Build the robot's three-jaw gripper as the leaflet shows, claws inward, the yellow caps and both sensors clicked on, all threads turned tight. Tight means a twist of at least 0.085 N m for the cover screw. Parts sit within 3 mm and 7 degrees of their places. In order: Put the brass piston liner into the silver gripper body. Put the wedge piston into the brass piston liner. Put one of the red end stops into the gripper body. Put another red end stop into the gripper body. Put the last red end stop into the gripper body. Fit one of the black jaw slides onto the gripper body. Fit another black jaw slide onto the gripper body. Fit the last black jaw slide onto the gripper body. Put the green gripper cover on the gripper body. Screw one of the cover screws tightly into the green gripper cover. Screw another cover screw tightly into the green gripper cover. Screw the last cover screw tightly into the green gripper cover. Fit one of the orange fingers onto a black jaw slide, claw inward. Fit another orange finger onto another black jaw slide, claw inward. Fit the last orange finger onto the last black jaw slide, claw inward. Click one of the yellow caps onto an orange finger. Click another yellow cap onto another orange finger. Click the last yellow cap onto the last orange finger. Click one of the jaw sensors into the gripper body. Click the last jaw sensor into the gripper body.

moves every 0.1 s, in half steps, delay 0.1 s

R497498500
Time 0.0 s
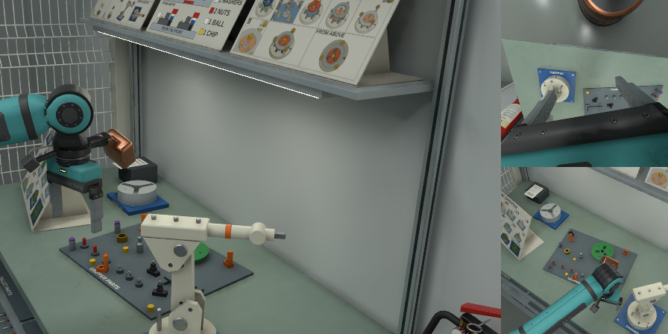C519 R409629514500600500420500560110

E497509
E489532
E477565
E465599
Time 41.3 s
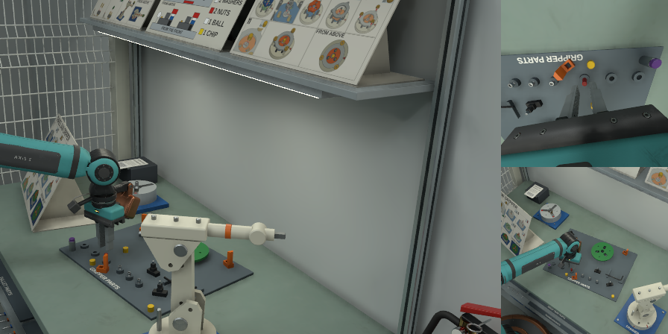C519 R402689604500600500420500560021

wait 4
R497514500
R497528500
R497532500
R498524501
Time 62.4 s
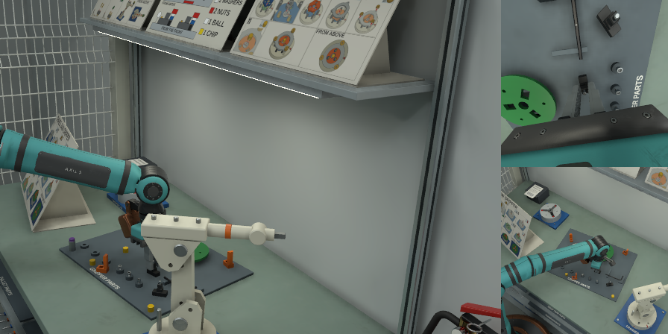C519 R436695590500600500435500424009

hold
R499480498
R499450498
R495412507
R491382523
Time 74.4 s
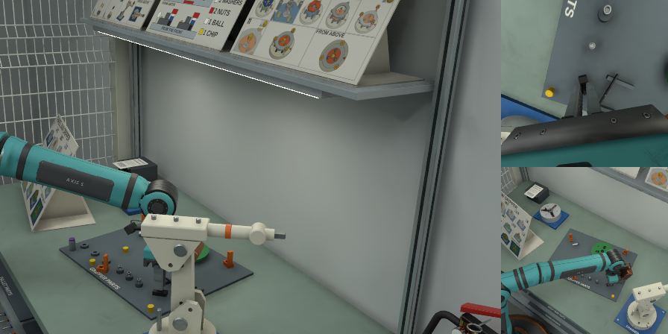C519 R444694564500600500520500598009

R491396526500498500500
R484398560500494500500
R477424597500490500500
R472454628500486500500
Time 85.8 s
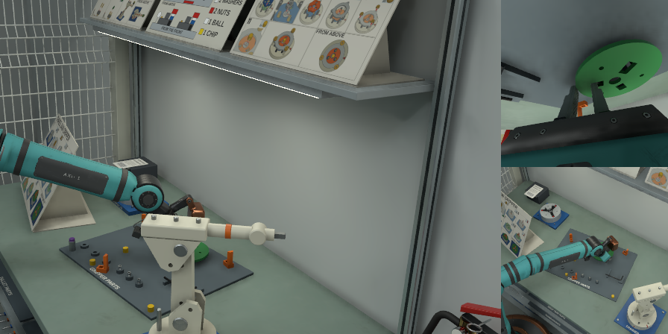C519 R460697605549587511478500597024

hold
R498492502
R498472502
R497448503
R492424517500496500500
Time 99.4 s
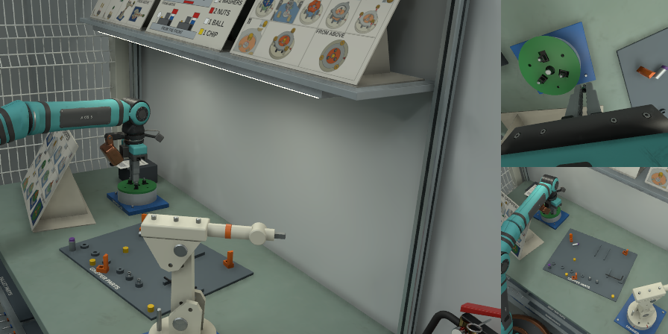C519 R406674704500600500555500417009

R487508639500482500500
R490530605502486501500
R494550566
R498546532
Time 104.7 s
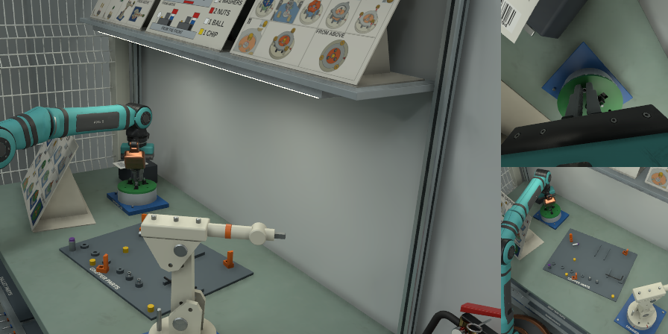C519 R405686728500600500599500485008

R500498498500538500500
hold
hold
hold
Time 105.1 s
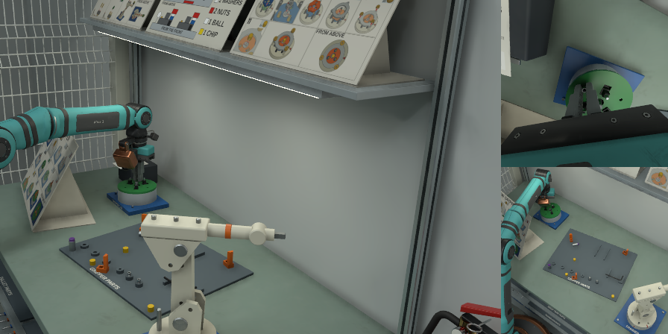C519 R405686728500600500592500461008

R501498497500454500510
R501498497500408500506
R499498498500374500500
R498498498500362500500
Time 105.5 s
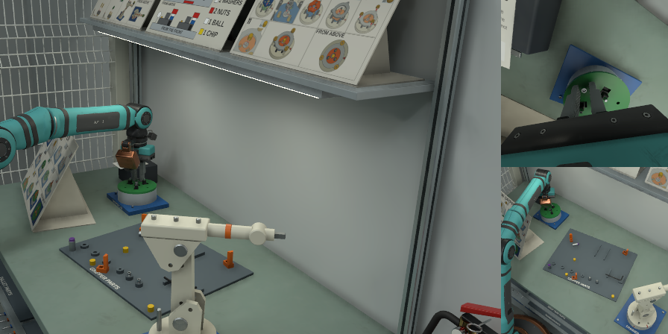C519 R405686728500600500599500489014

R498498498500360500500
R498498498500358500500
R499496497500360500500
R498496499500360500500
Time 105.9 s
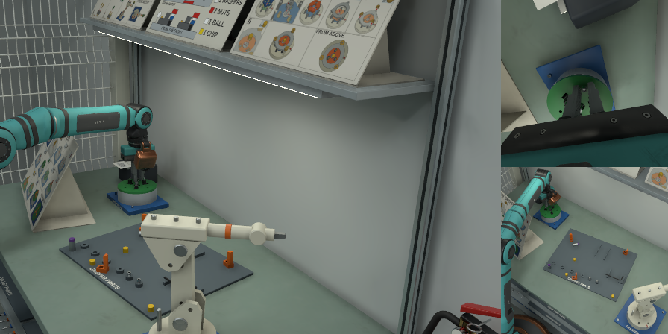C519 R405686728500600500577500564014

R499496499500360500500
R499498498500358500500
R499498498500358500500
R498498498502358500500
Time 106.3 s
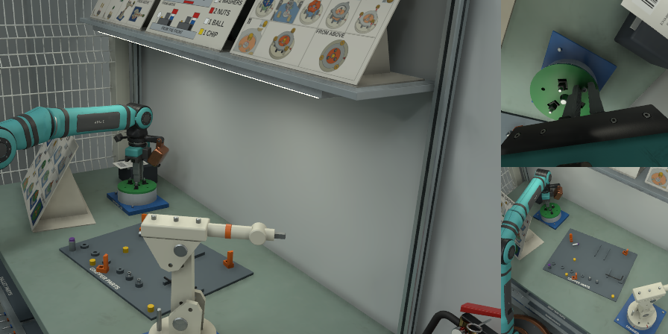C519 R405686728500600499506501600014

R498498498502360500500
R499496498502360500500
R499496497500360500500
R498496499500358500500
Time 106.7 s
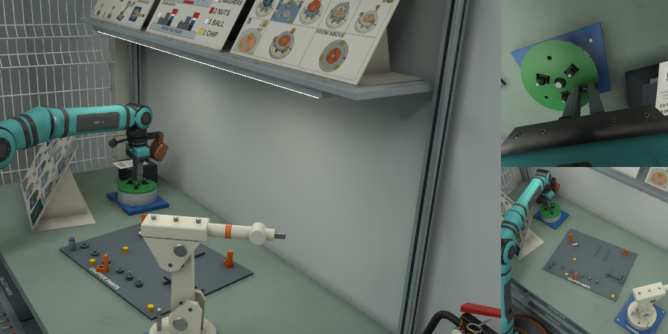C519 R405686728500600500432500573014

R499498498500358500500
R499498498500358500500
R499498498500360500500
R500498498500360500500
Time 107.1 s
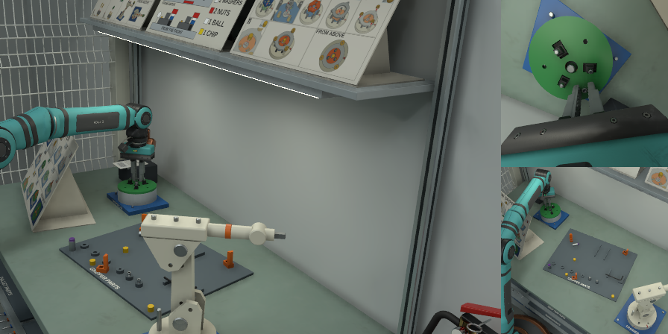C519 R405686728500600500400500501014

R500498498500360500500
R501498498500358500500
R498496499499358502500
R498496499499358502500
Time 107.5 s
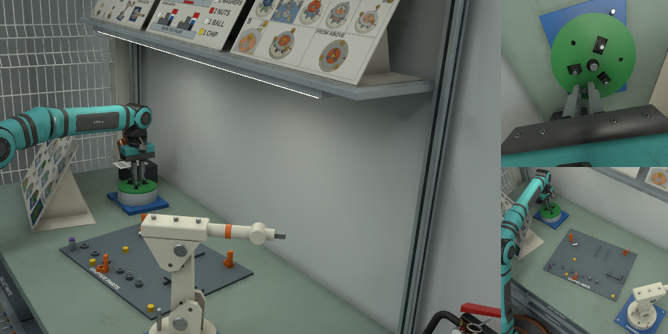C519 R405686728501600500431501428014

R499496498500360500500
R499498498500360500500
R499498498500360500500
R498498500500358500500
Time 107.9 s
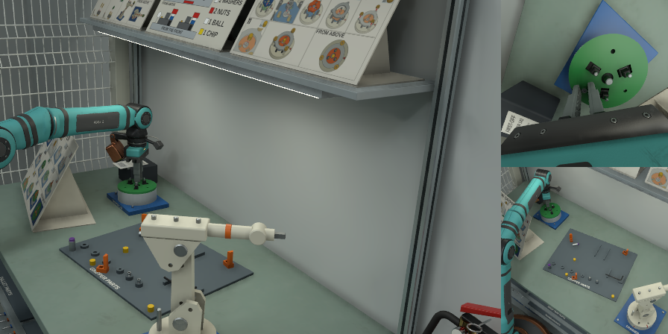C519 R405686727500600500504500400014

R498498500500378500500
R498496499500422500500
hold
hold
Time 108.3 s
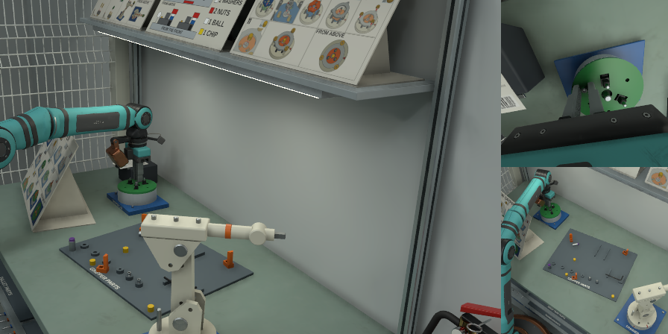C519 R405686728500600500562500422014

R500498497500498500500
hold
hold
R498498499500546500486
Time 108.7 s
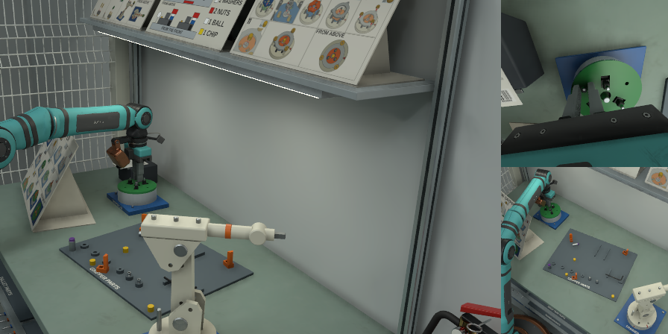C519 R405686727500600500564500423014

R498498499500590500500
R498498499500626500500
R501498498500638500500
R501498498500640500500
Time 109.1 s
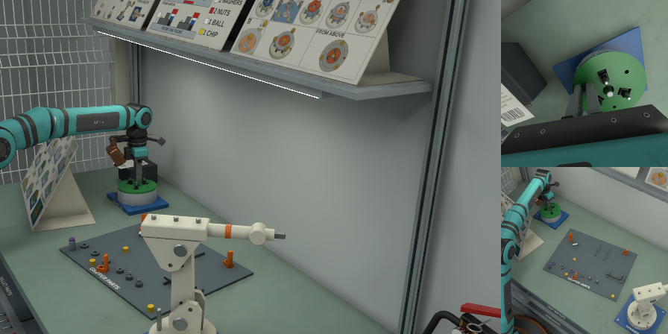C519 R405686728500600500521500402009

R500498498500642500500
R500498498500642500500
R499498498500642500500
R501498497500640500500
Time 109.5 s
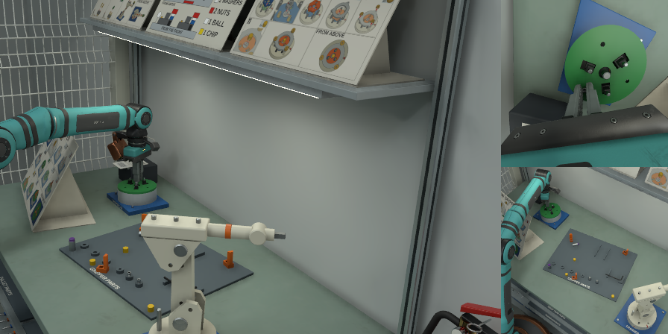C519 R405686728500600500443500418009

R500498497500640500500
R500498497500640500500
R499498497500642500500
R501498498500642500500
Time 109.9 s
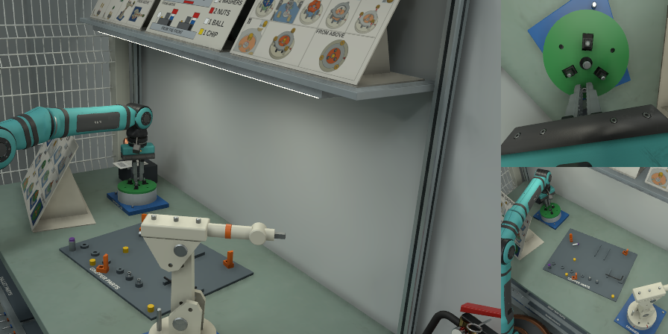C519 R405686728500600500401500485009

R500498498498642500500
R500498498498640498500
R499498498499640498500
R501498497499640498500
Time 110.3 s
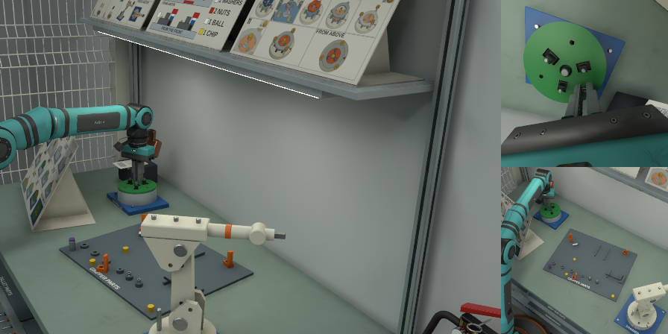C519 R405686728499600500421500561009

R500498497500642500500
R499498497500642500500
R499498497498642499500
R498498498498642500500
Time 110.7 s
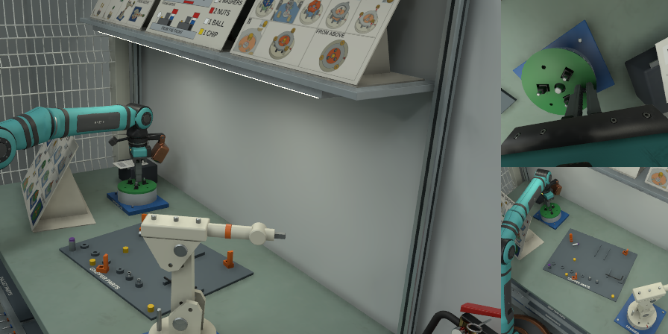C519 R405686728500600500490500600009

R500498498498640500500
R500498498500640500500
R499498498500640500500
R499498498500642500500
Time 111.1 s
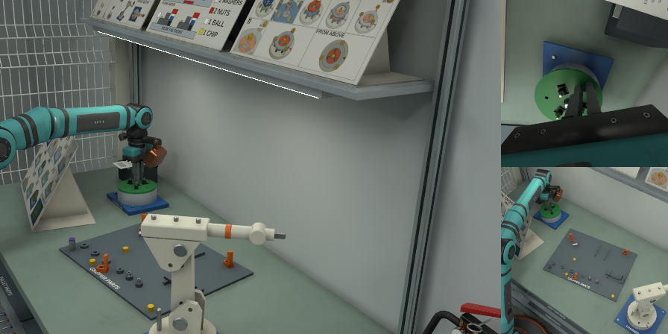C519 R405686728500600500565500576009

R500498497500642500500
R499498497500642500500
R501498498500642500500
R500498498500620500500
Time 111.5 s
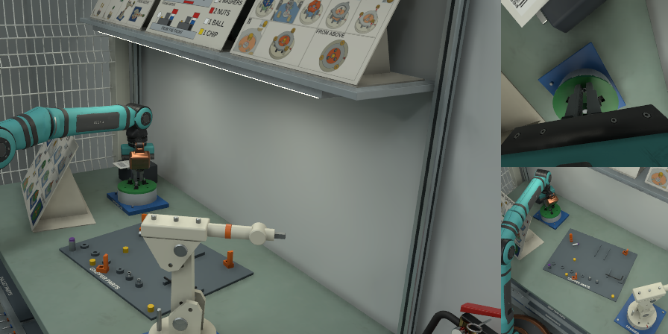C519 R405686728500600501600500504009

R500498498498578500500
hold
R499496498500512500500
hold
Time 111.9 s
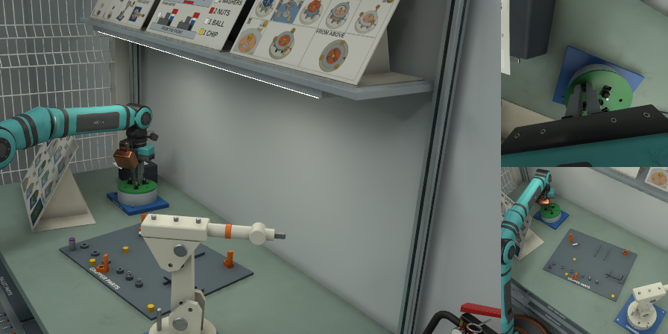C519 R405686728500600500592500461009

hold
R499496498500454500510
R499496498500410500506
R499496498500374500500
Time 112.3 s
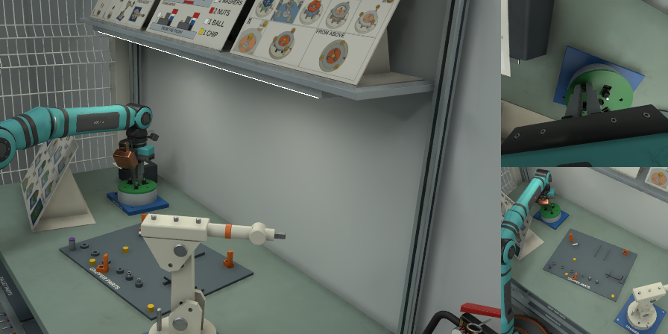C519 R405686728500600500596500471019

R500498498500362500500
R500498498500360500500
R500498500500358500500
R498498499502358501500
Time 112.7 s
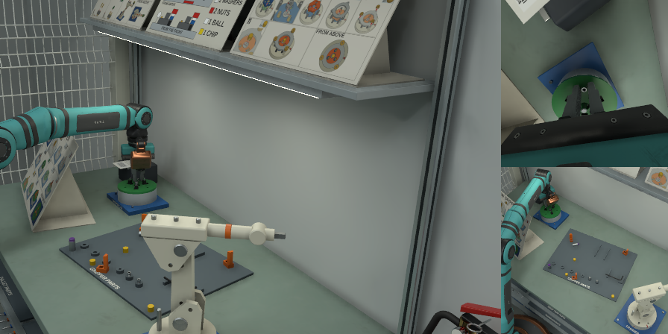C519 R405686728500600500588500547015

R498498499502358501500
R499496499500360500500
R499496498502360499500
R499496498502360499500
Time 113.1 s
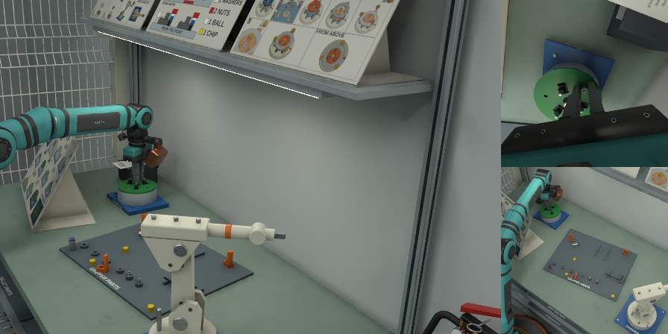C519 R405686728500600500526501596015

R498498498502358500500
R498498498500358500500
R499498498500358500500
R499498497500360500500
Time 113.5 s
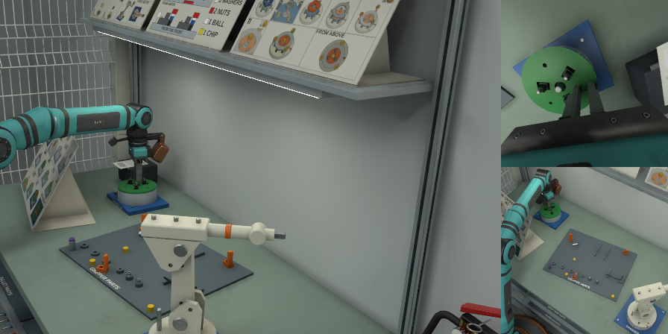C519 R405686728500600500448500585015

R500496497500360500500
R499496498500360500500
R499496498500358500500
R499498498500358500500
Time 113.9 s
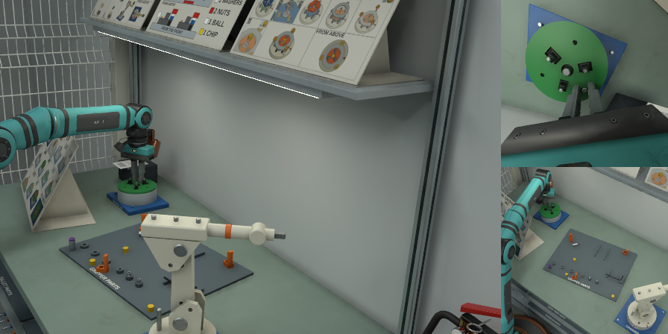C519 R405686728500600499402500521015

R500498498500358502500
R500498498500360502500
R500498500500360500500
R498498499500360500500
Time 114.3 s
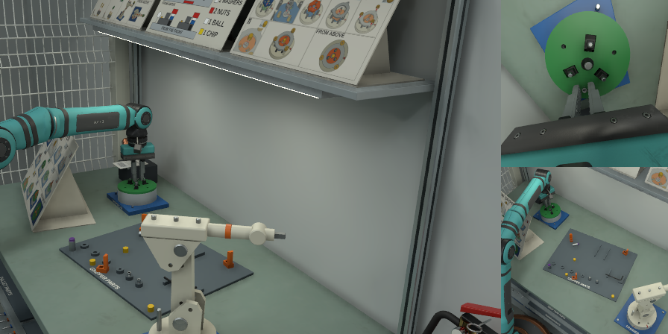C519 R405686728500600500418500443015

R498496499500358500500
R499496498500358500500
R499498498501358502500
R499498498501360502500
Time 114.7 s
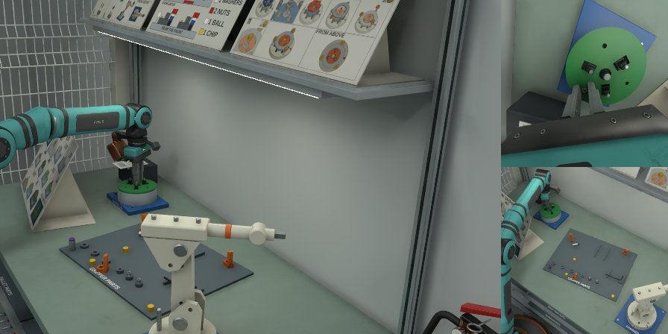C519 R405686728501600500485500401015

R498498498500360500500
R498498500500380500500
R498496499498422499500
hold
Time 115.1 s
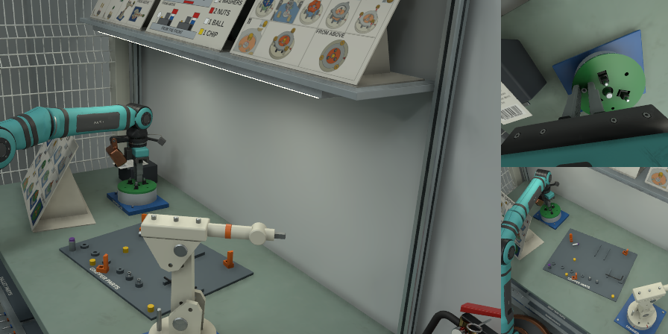C519 R405686728500600500557500418015

R498498499500488500500
R498498499
hold
hold
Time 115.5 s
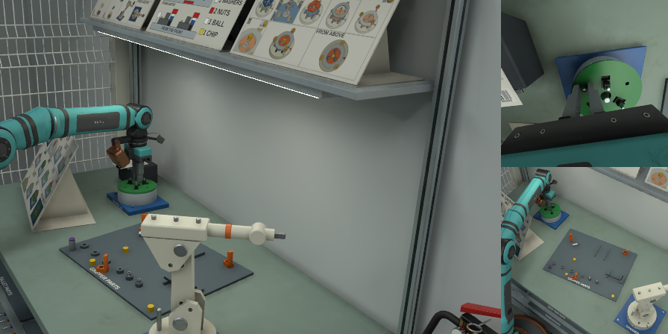C519 R405686728500600500564500424015

R500498497500546500485
R500498497500592500500
R500498497500626500500
R499498497500638500500
